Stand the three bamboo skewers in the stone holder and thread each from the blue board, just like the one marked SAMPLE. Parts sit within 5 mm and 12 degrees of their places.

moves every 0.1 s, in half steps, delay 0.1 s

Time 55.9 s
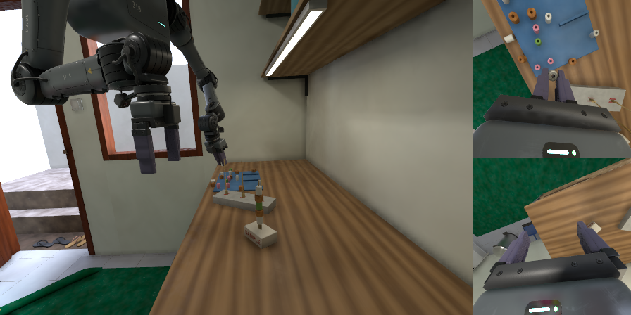C512 R459527362500600500519500598094e375478396 L476560503524593528578499437017e461460560

L455434438501528499500
L476446425501524501500
L504462414501520501500
L525480415500514500500
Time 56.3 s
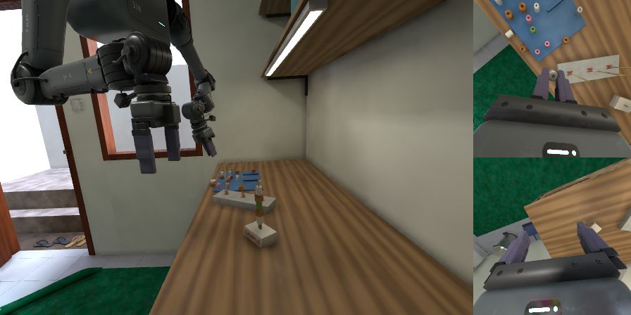C512 R459527362500600500519500598094e375478396 L469546488528593523563500423017e453468555

L541492422
L537500443501502499500
L521500462500502500500
L513498482
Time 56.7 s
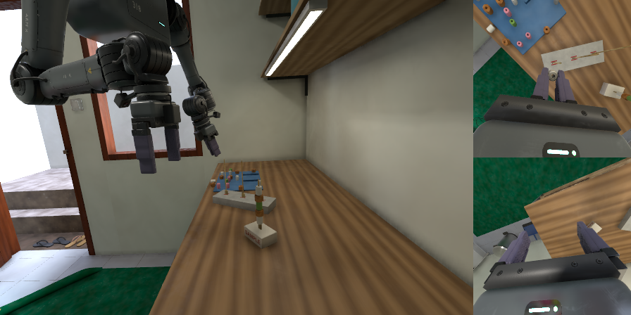C512 R459527362500600500519500598094e375478396 L476545473530593522559500419017e450476544

L504500496
hold
hold
hold
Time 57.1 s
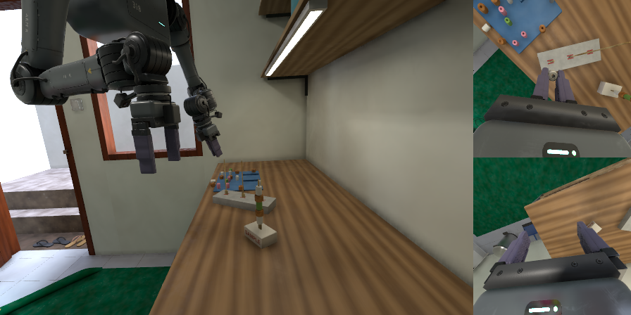C512 R459527362500600500519500598094e375478396 L477545471530593522559500419017e450476544

hold
hold
L507500504
L514500511
L518504516
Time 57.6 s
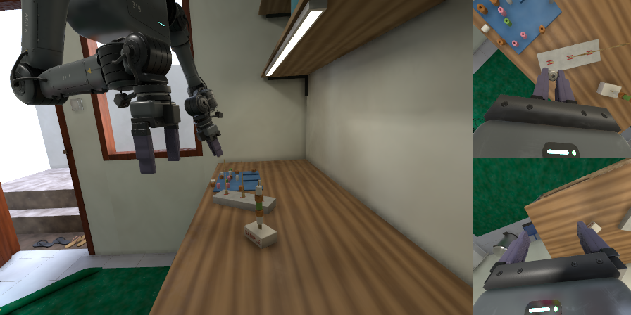C512 R459527362500600500519500598094e375478396 L479545472530593522559500419017e450475545

L518506516
L517506511
L511506508
L507510504
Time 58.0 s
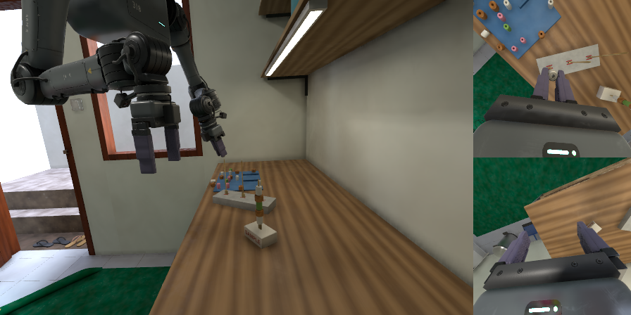C512 R459527362500600500519500598094e375478396 L482546475530593522559500419017e451474546

L501516501
L500520500
L500526500
L500538500
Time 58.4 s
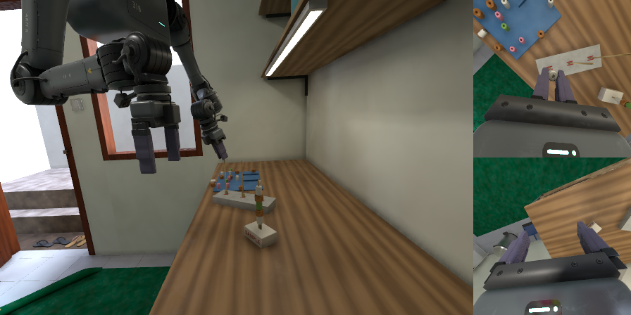C512 R459527362500600500519500598094e375478396 L482551475530593522559500419017e456474546

L499550499
L499564499
L500576500
L500588500
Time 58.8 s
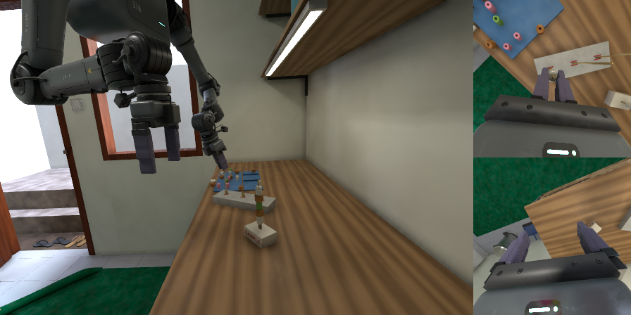C512 R459527362500600500519500598094e375478396 L482565475530593522559500419017e468472540

L500592500
L500576500
L500554500
L499530499
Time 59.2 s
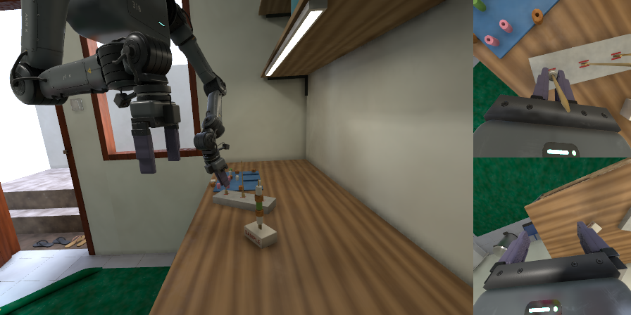C512 R459527362500600500519500598094e375478396 L483582475530593522559500419017e474473531

L499512499
hold
hold
hold
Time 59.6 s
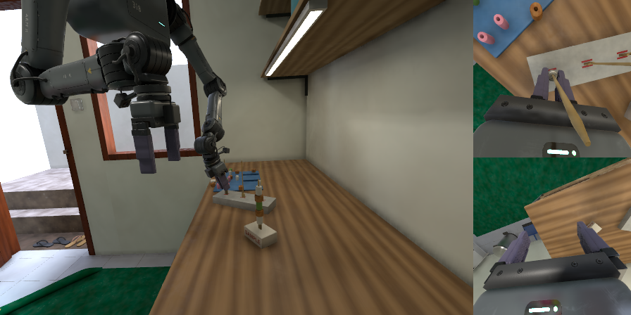C512 R459527362500600500519500598094e375478396 L482583475530593522559500419017e474474530

L499500501500500500512
hold
hold
hold
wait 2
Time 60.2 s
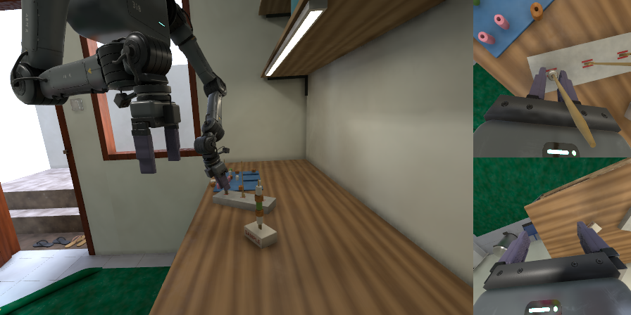C512 R459527362500600500519500598094e375478396 L482583475530593522559500419029e474473530

hold
hold
L487484493500500500511
L472466489497502503500
L455458506492502511500
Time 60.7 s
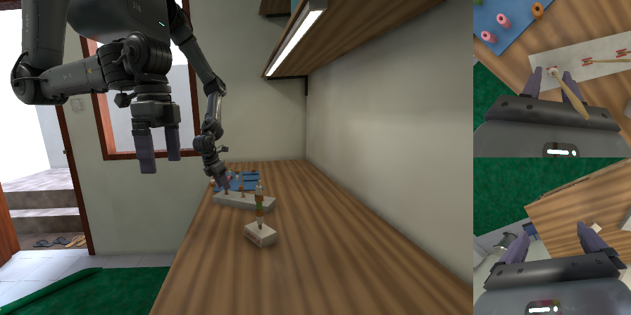C512 R459527362500600500519500598094e375478396 L479580474529593521559500419040e473473532

L449458534486504520500
L456470561483506525500
L476486575483506525500
L520508571489508517500e516450555
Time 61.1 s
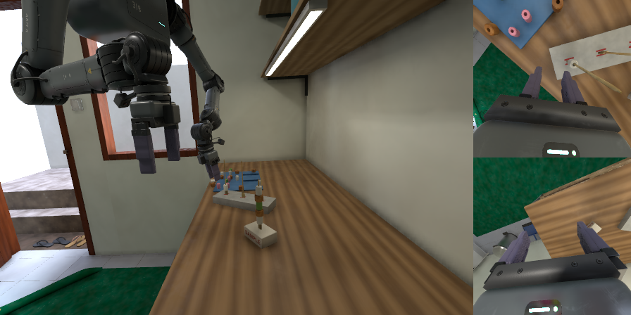C512 R459527362500600500519500598094e375478396 L470573485513599509556500417040e471464550

L561526558496508507500
L585534545504508493500
L588536542510506482500
L582532537513506476500
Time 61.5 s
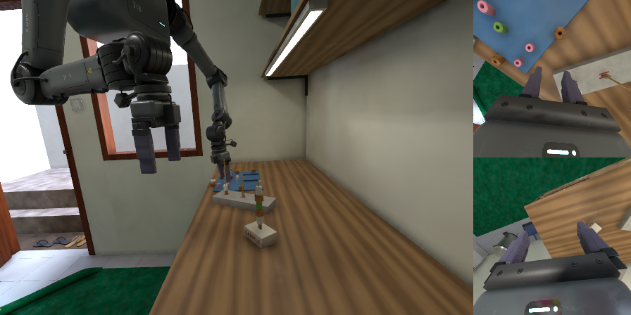C512 R459527362500600500519500598094e375478396 L487580497517598510551500414040e475460552

L572526532515506476500
L552518524513504479500
L533510515508502486500
L516504507
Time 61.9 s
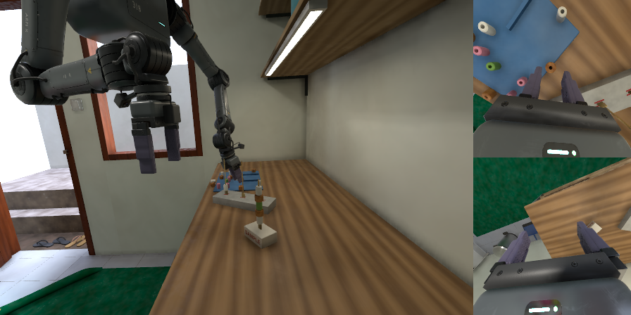C512 R459527362500600500519500598094e375478396 L499584502532593518548500412040e478462547

L504502501500500497500
hold
L499500499
hold
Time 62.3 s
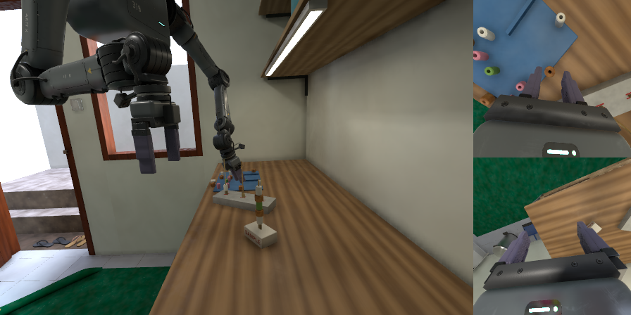C512 R459527362500600500519500598094e375478396 L499585502533593518548500412040e478462547

hold
hold
L499514504
L499528507
L499534504
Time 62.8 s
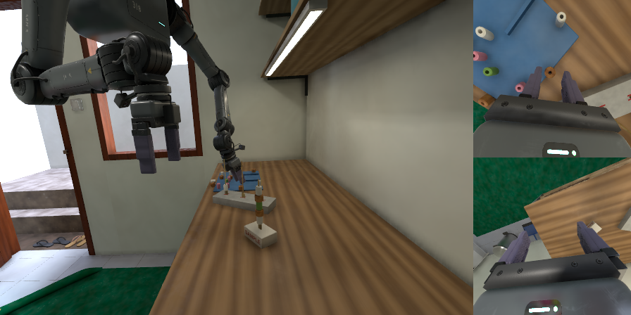C512 R459527362500600500519500598094e375478396 L499588503533593518548500412040e478463546

L500532503
L501528501
L500522500
L500512500
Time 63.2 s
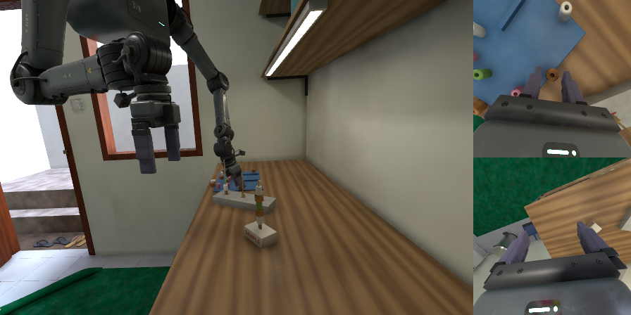C512 R459527362500600500519500598094e375478396 L499594503533593518548500412040e477466541

L500504500
hold
L500500500500500500479
hold
hold
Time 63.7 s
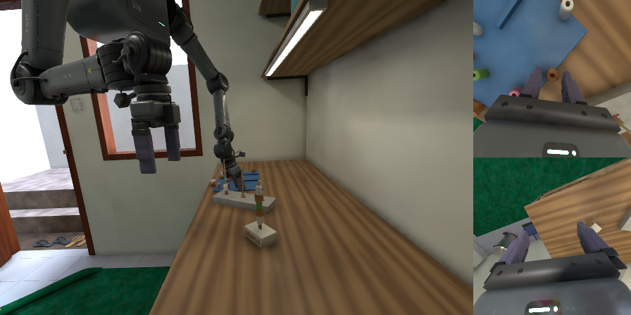C512 R459527362500600500519500598094e375478396 L499595503533593518548500412040e477467541

hold
hold
hold
hold
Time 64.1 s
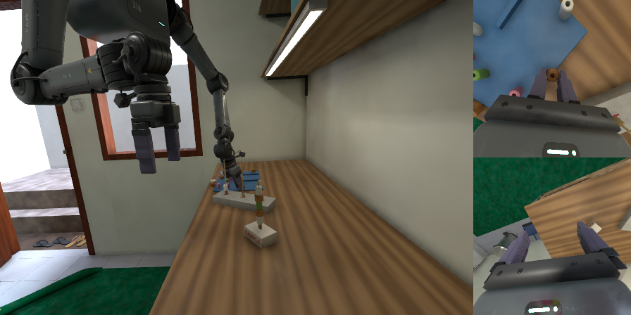C512 R459527362500600500519500598094e375478396 L499595504533593518548500412022e477467541

hold
hold
hold
L496476499
L490452496500498500500
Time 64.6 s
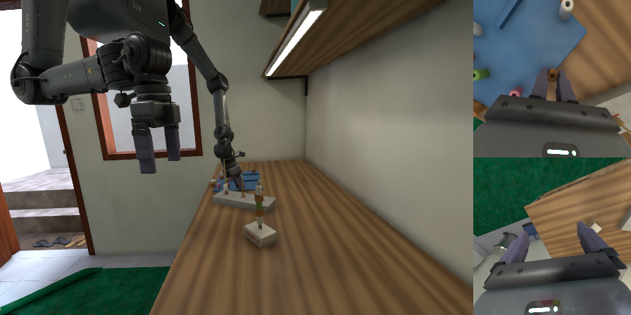C512 R459527362500600500519500598094e375478396 L499594503533593518548500412021e477466543

L479434490500494500500
L460422480500492500500
L449418475500492500500
L442420473501490501500
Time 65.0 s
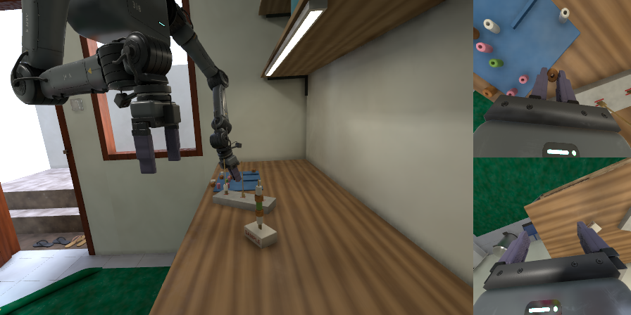C512 R459527362500600500519500598094e375478396 L493578500532593519552499414021e475460552

L439420470501490501500
L438420469500490500500
L439420470500488500500
L442422468500488500500
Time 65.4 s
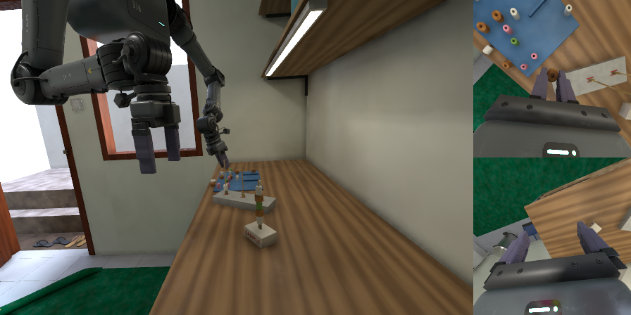C512 R459527362500600500519500598094e375478396 L480560494530593521558500419021e467460557

L456428453501488499500
L477440438501488499500
L504464425501488501500
L527486425501490501500
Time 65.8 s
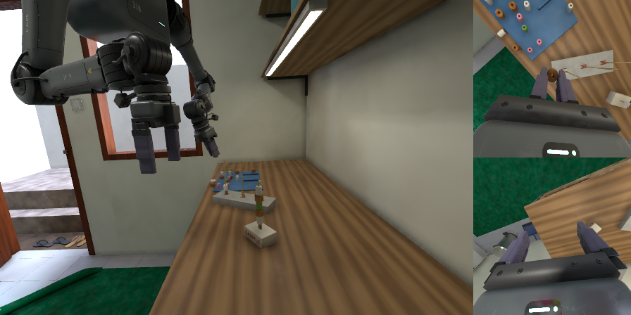C512 R459527362500600500519500598094e375478396 L472546482529593524565500424021e452470553

L528498441500492500500
L521500462
L511500483500498500500
hold
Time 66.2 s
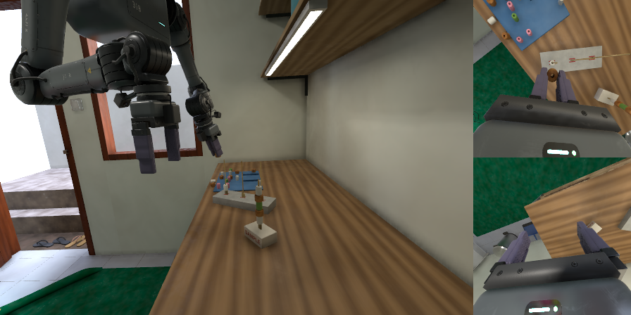C512 R459527362500600500519500598094e375478396 L478545471527593526569500427021e450476544

L499500499
hold
hold
hold
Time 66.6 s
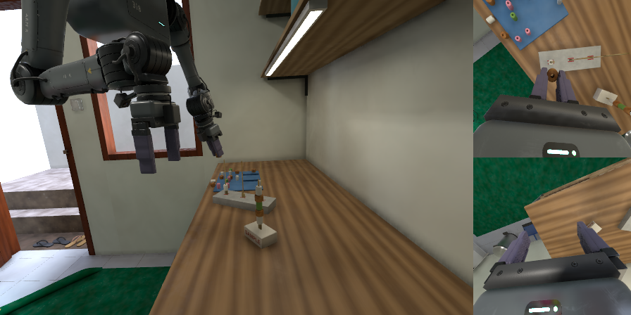C512 R459527362500600500519500598094e375478396 L478545471527593526569500428021e450476543

hold
L506500506
L513502513
L517504517
L518504516
L516506513500500497500
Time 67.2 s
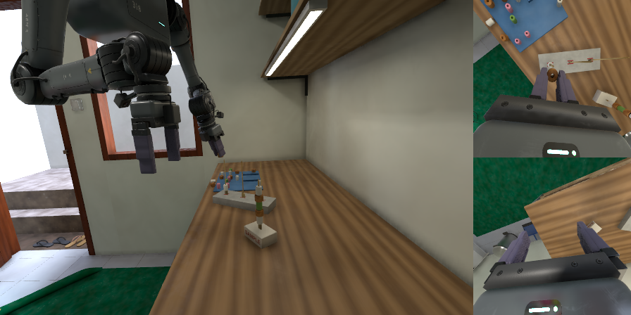C512 R459527362500600500519500598094e375478396 L481545474527593526569500428021e449475545

L510508510
L506510506500500500500
L500514500
L499520499
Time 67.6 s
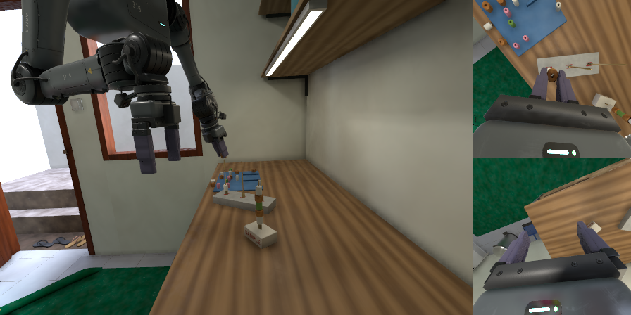C512 R459527362500600500519500598094e375478396 L483547475527593526569500428021e451474546

L500526500
L501538501
L500550500
L500564500
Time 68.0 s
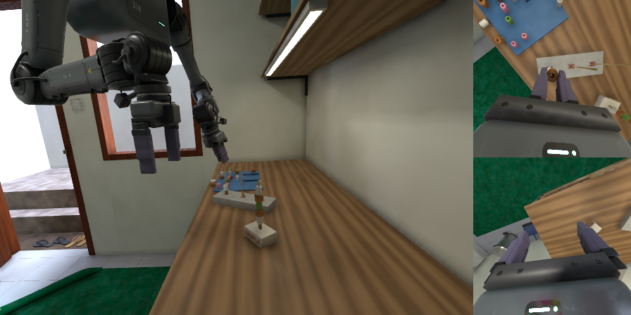C512 R459527362500600500519500598094e375478396 L483555475527593526569500428021e456474544

L500574500
L500570500
L500560500
L500546500
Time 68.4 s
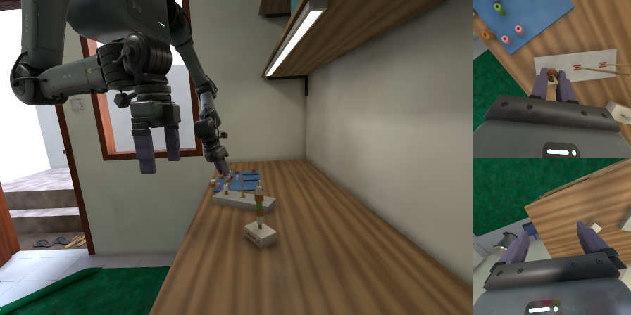C512 R459527362500600500519500598094e375478396 L483570475527593526569500428021e462475538

L500530500
L500516500
L499510501
hold
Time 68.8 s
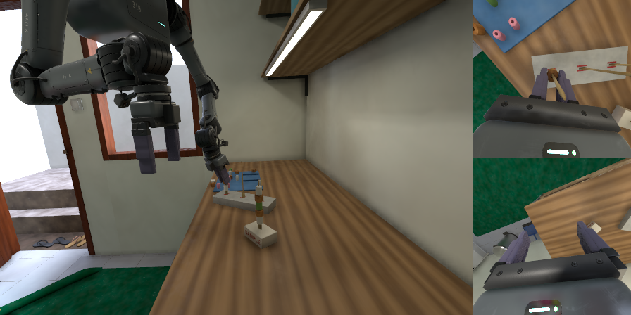C512 R459527362500600500519500598094e375478396 L483576475527593526569500428021e464476536

hold
hold
L500500500
L500500500500500500515
hold
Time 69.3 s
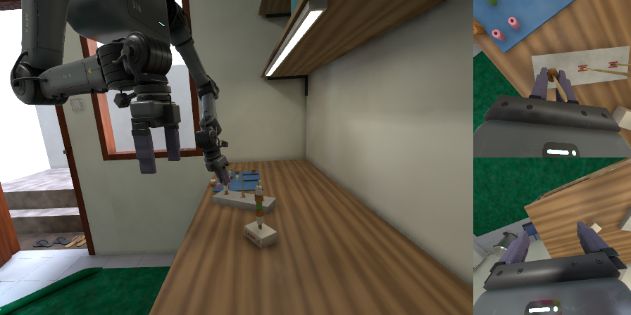C512 R459527362500600500519500598094e375478396 L483577475527593526569500428021e464476536

hold
hold
hold
hold
hold
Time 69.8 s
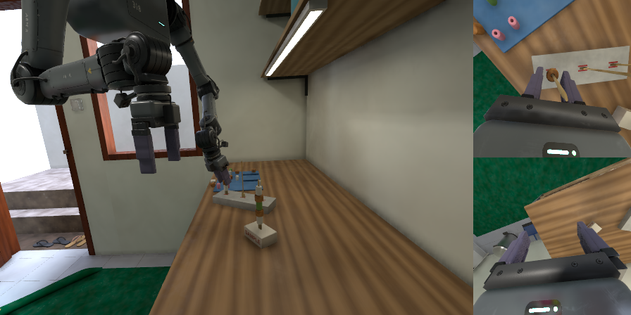C512 R459527362500600500519500598094e375478396 L483577475527593526569500428036e464476536

hold
L487484490500500500497
L472468486497500503500
L452468509490498510500
L439474541483496517500
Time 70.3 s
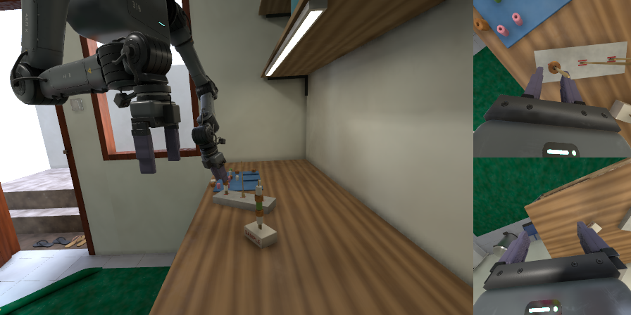C512 R459527362500600500519500598094e375478396 L477571475524594523570500428033e460475540

L438486568480496520500
L446498582482494518500
L455504588484494516500
L466510591490494510500
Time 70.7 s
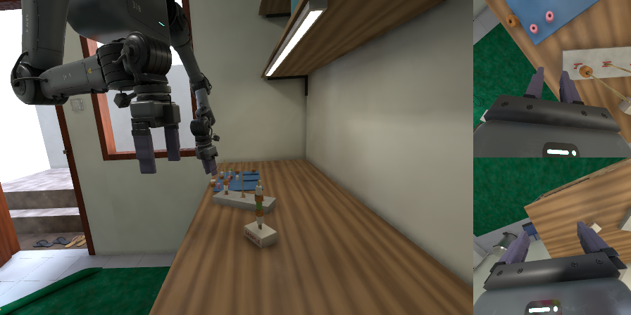C512 R459527362500600500519500598094e375478396 L464570492510599510572500431033e451465559

L496522592497494503500
L526532588503494497500
L545538585510494490500
L551540582516496487500
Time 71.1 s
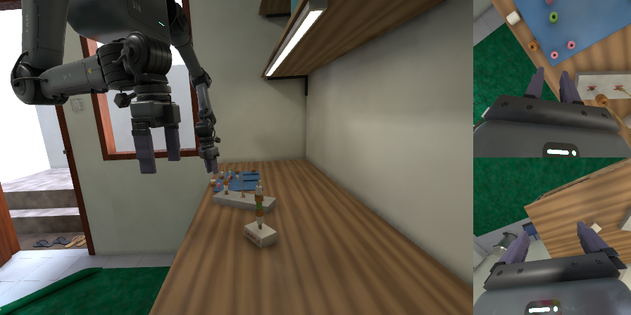C512 R459527362500600500519500598094e375478396 L468576512511599513576500435033e451457566

L551538579518496484500
L548532571520496483500
L535524552517496486500
L523514534513498490500
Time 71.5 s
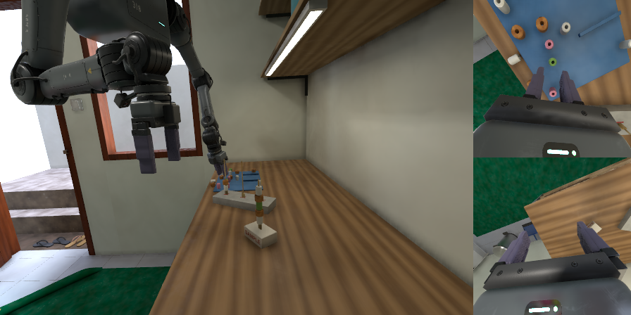C512 R459527362500600500519500598094e375478396 L478584527521594526578500437033e453459564

L511506517
L504502504
hold
hold
hold
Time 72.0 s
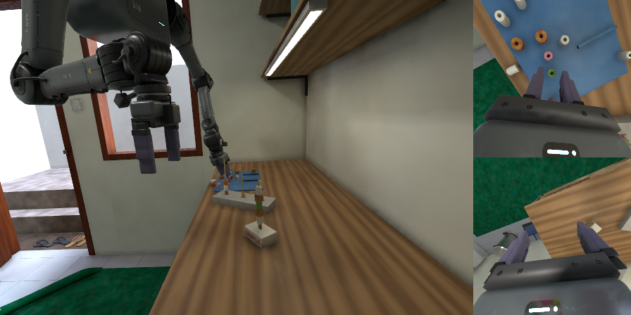C512 R459527362500600500519500598094e375478396 L480585529523593529578500437033e453460564

L500514500501498499500
L500530500
L500534497
L500532500
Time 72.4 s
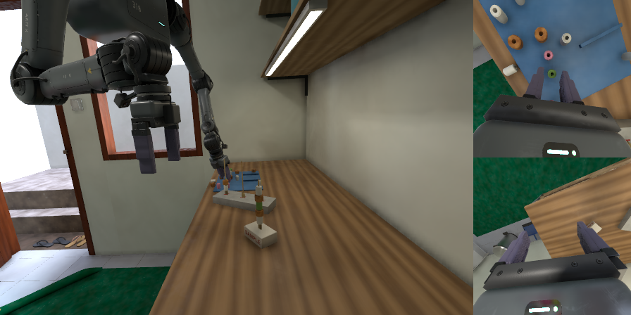C512 R459527362500600500519500598094e375478396 L480590529524593530578500438033e453463560

L500528500
L500522500
L500512500
hold
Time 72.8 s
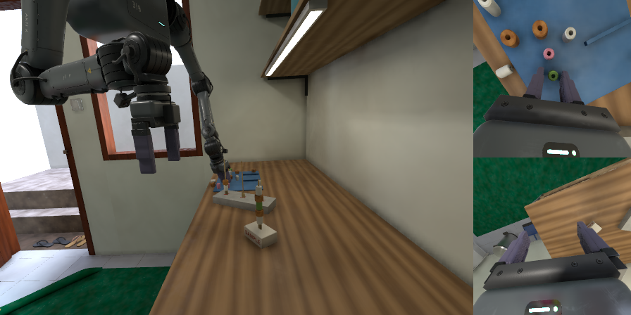C512 R459527362500600500519500598094e375478396 L480595529524593530578500438033e453466557

hold
L501498501500500500483
hold
hold
hold
